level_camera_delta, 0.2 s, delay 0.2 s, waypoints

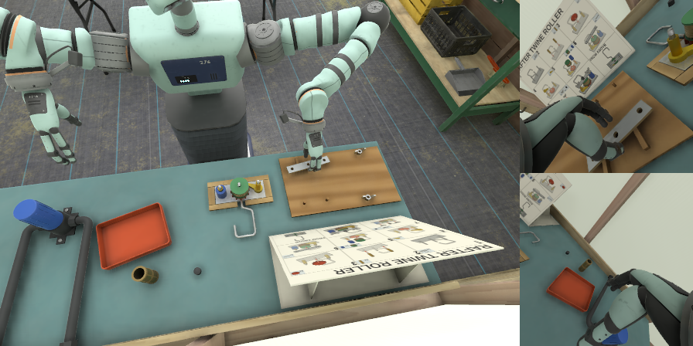R -396 449 313, 0 100 0, 16 0 -99, 81, tips 13 -10 103, 18 89 104, 3 90 105. L 169 683 403, 0 100 0, -30 0 95, 36, tips 12 -15 105, 20 -64 106, 6 -63 105. Base. Camera 1545, 2 88 47, 100 -2 0

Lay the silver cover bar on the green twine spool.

R500500500 L500513499500500500501t500499500i500500500m500500500 B500500500
